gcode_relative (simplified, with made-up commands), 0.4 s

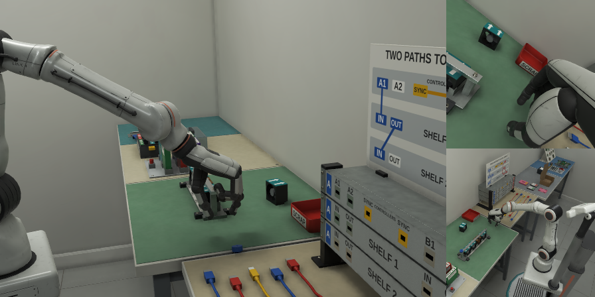R 591 -198 66, 4 -1 -100, 98 -20 4, 22, tips 21 36 176, 22 97 178, 9 62 105, -14 57 94, -30 55 84. Base. Camera 120 -1239 530, 41 88 -25, 90 -43 -4

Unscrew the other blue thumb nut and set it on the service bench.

G91 G1 X-5.4 Y-82.8 Z-0.9 A0.0 B0.0 C0.0 S25.5
